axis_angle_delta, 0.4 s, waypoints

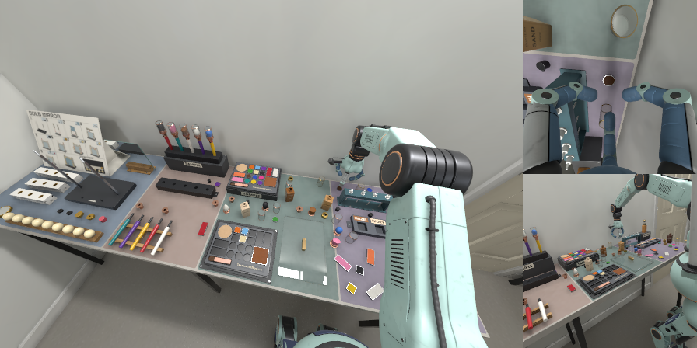R 639 -64 74, 1 -3 -100, 90 -43 3, 39, tips 0 -28 133, 24 14 132, -24 14 133. Base. Camera 49 224 713, 65 12 -75, 18 -98 0

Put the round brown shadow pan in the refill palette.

position: -0.2 -0.1 -3.1; rotation: -0.32 -0.55 -0.77 0.1; gripper: 2.9; thumb: 0.0 0.6 -0.1; index: -0.6 -0.3 -0.1; middle: 0.6 -0.3 -0.1
base: 0.0 0.0 0.0
